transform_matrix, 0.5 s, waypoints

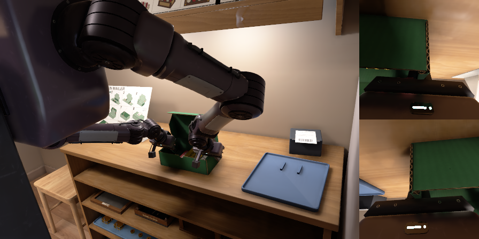R 594 -152 828, 63 -2 -78, 2 100 -1, 9. L 603 68 827, 62 0 -78, 3 100 2, 10. Base. Camera -259 -533 1368, 79 50 -35, 49 -86 -12
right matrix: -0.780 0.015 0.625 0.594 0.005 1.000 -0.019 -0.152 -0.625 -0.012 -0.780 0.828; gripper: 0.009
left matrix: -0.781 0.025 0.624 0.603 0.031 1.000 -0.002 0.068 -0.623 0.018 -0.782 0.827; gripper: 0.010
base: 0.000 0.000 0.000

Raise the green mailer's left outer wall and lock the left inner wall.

right matrix: -0.774 0.006 0.633 0.594 -0.011 1.000 -0.022 -0.156 -0.633 -0.024 -0.774 0.823; gripper: 0.000
left matrix: -0.765 0.029 0.643 0.604 0.036 0.999 -0.003 0.066 -0.643 0.021 -0.766 0.833; gripper: 0.008
